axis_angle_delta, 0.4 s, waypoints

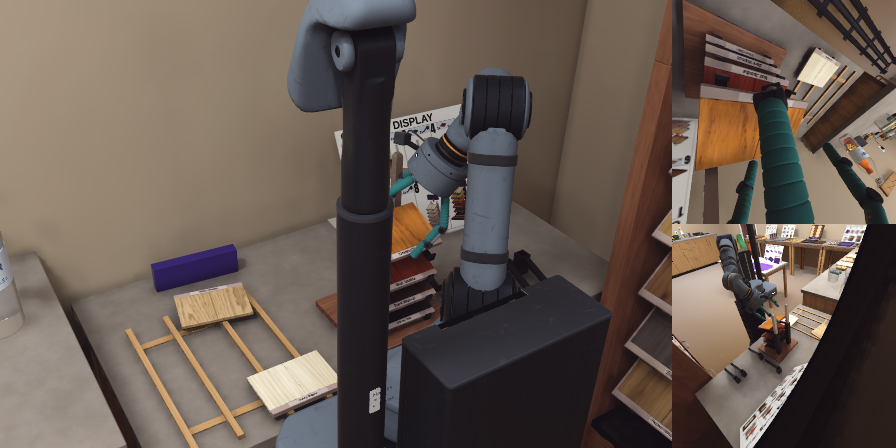R 451 -205 244, 31 47 -83, -90 44 -9, 127. Base. Camera -567 495 1037, 73 -43 -53, -51 -86 0

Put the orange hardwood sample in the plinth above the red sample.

position: 0.7 0.2 -1.8; rotation: -0.76 0.49 0.42 0.2; gripper: 12.2
base: 0.0 0.0 0.0
